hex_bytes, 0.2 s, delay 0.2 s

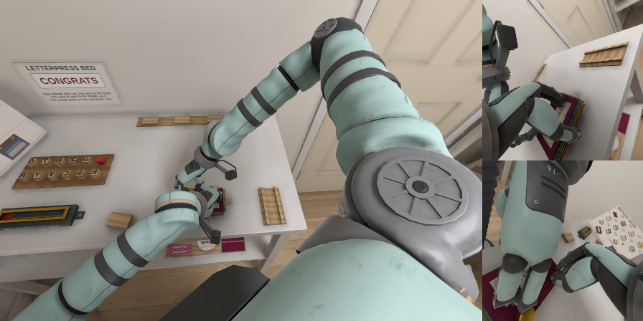R -114 547 313, 0 100 -1, -95 -1 -31, 9, tips 16 31 103, 18 52 105, 3 54 105. L -54 552 256, 0 100 2, -35 2 -94, 52, tips 13 -7 104, 18 -71 105, 4 -72 105. Base. Head -40 49. Camera 1414, 4 79 61, 100 -5 0

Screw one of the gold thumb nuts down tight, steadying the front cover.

7FD7F98047F980C6ADD3B7FE7F080180080F80080080080080080080080080080054E800800800800800800800800800800800800800800
